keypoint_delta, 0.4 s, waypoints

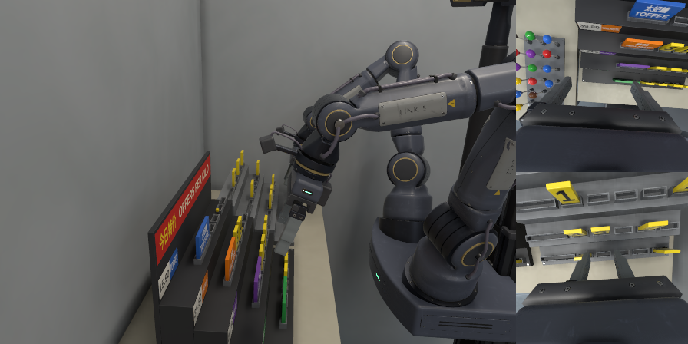R 107 479 1308, -34 94 3, 9 0 100, 42. L 51 346 674, -34 94 3, 9 0 100, 107. Base. Camera 620, 1 33 94, 100 -2 0

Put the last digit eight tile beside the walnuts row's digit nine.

R533536656500501502500500502 L500500500 B500500500
